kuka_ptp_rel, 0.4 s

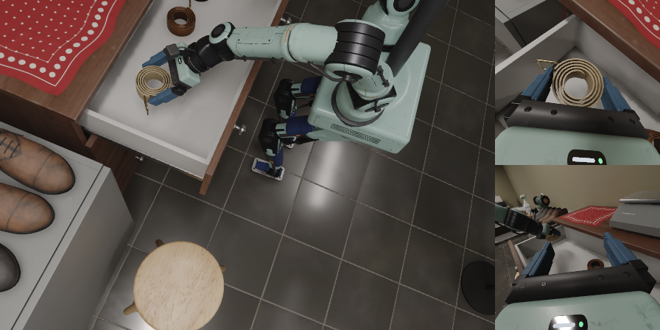R joints -22 1 -13 142 128 50 7, 343 -7 1046, 66 75 -7, 75 -66 4, 94. L joints 36 13 31 116 68 -36 111, 443 373 915, 63 42 -66, 56 -83 0, 88. Torso joints 271. Camera 203 819 1789, -6 -37 -93, -92 -35 19

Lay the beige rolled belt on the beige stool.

L: PTP_REL {A1 7.90, A2 -8.66, A3 -7.51, A4 -0.18, A5 4.55, A6 16.88, A7 -9.16}
L: GRIP(77.2)
